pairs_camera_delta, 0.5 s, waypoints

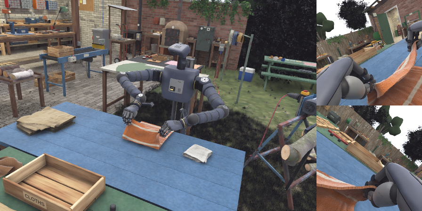R -195 119 1553, -27 96 -11, -30 -20 -93, 0, tips 15 41 124, 22 50 126, 4 47 126, -13 47 122, -28 49 109. L 19 172 1475, -68 67 30, 64 34 69, 0, tips 14 -45 124, 22 -56 127, 4 -42 123, -12 -47 122, -27 -49 109. Base. Camera 1621, 9 -92 -38

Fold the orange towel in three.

R: position x=+12 y=+15 z=+40 rotation rx=-4.7 ry=-1.2 rz=+2.0 grip=+1 thumb thumb_x=+6 thumb_y=+40 thumb_z=-25 index index_x=-3 index_y=-26 index_z=-14 middle middle_x=+1 middle_y=-13 middle_z=-7 ring ring_x=+0 ring_y=+0 ring_z=+0 little little_x=+1 little_y=+0 little_z=+0 | L: position x=+11 y=+14 z=+40 rotation rx=-10.9 ry=+6.7 rz=-0.1 grip=+1 thumb thumb_x=+6 thumb_y=-39 thumb_z=-25 index index_x=-3 index_y=+30 index_z=-15 middle middle_x=+1 middle_y=+8 middle_z=-6 ring ring_x=+0 ring_y=+0 ring_z=+0 little little_x=+0 little_y=+0 little_z=+0 | base forward=+0 left=+0 turn_left=+0.0
